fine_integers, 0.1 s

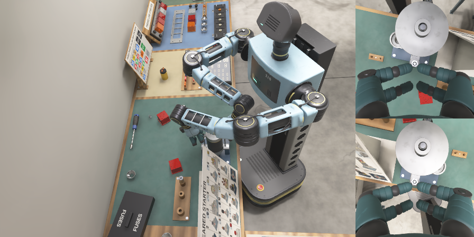R 324 42 957, 29 -9 -95, -30 -95 0, 7, tips 19 -12 109, 19 11 109, -19 11 109, -19 -11 109. L 450 -20 957, -30 9 -95, 30 95 0, 7, tips 19 11 109, 19 -11 109, -19 -11 108, -19 11 109. Base. Camera 696 677 2124, -14 -59 -80, -89 42 -16
32424,4176,95735,30270,-4606,4736,673,1861,-1163,10867,1857,1130,10879,-1857,1097,10874,-1857,-1119,10875,44986,-2038,95689,-4351,-27967,-628,664,1859,1137,10912,1857,-1148,10920,-1857,-1093,10841,-1857,1103,10856,0,0,0

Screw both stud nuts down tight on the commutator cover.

32440,3910,95691,30650,-2898,4777,86,1861,-663,10867,1857,630,10879,-1857,597,10874,-1857,-619,10875,45005,-1887,95730,-2757,-28142,-375,91,1859,637,10912,1857,-648,10920,-1857,-693,10941,-1857,703,10956,8,-1,3
